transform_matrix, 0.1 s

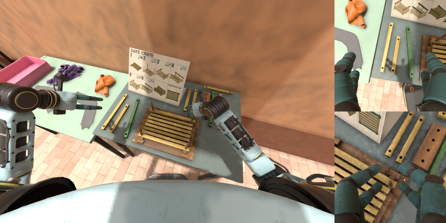R 477 -151 954, 52 11 -84, 22 -98 1, 29, tips 19 -23 131, 19 22 131, -19 22 131, -19 -23 131. L 432 360 1082, 57 -8 -82, -15 -99 0, 112, tips 19 66 131, 19 -66 131, -19 -66 131, -19 66 131. Base. Head 0 57. Camera 122 1 1488, 54 0 -84, 0 -100 0
right matrix: 0.822 0.221 0.524 0.477 0.191 -0.975 0.111 -0.151 0.536 0.009 -0.844 0.954; gripper: 0.029; thumb: 0.019 -0.023 0.131; index: 0.019 0.022 0.131; middle: -0.019 0.022 0.131; ring: -0.019 -0.023 0.131
left matrix: 0.811 -0.150 0.565 0.432 -0.124 -0.989 -0.085 0.360 0.571 -0.001 -0.821 1.082; gripper: 0.112; thumb: 0.019 0.066 0.131; index: 0.019 -0.066 0.131; middle: -0.019 -0.066 0.131; ring: -0.019 0.066 0.131
base: 0.000 0.000 0.000
head: -0.001 1.001

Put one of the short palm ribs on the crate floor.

right matrix: 0.823 0.220 0.524 0.476 0.191 -0.975 0.110 -0.154 0.535 0.009 -0.845 0.959; index: 0.019 0.023 0.131; middle: -0.019 0.023 0.131
left matrix: 0.811 -0.154 0.564 0.434 -0.127 -0.988 -0.087 0.359 0.571 -0.001 -0.821 1.075; thumb: 0.019 0.060 0.131; index: 0.019 -0.060 0.131; middle: -0.019 -0.060 0.131; ring: -0.019 0.060 0.131
